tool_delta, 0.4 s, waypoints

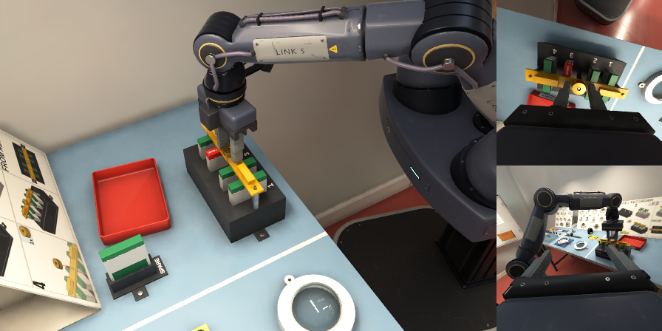R 243 418 875, -36 15 -92, -92 13 38, 110. L -53 622 619, 0 100 0, 58 0 -81, 34. Camera 1603, -2 73 68, 100 3 0

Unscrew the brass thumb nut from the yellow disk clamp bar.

R500500500 L500500500500500605500
